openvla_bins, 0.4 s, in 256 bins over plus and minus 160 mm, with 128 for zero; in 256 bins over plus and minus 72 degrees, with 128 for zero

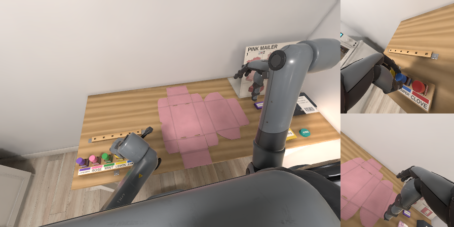R 290 -105 541, 0 56 83, -21 -81 54, 96, tips 17 -13 122, 29 106 123, 6 107 125, -18 107 121. L -185 171 632, 8 59 80, 89 32 -32, 8, tips 15 -30 123, 25 -65 125, 6 -44 69, -13 -40 61. Base. Camera 712, 0 -55 -83

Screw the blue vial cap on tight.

128 128 128 128 128 128 255 128 128 128 128 128 128 128 128 128 128 128 128 127 126 129 127 174 197 0 128 128 128 128 128 128 128 128 126 128 128 126 128 128 128
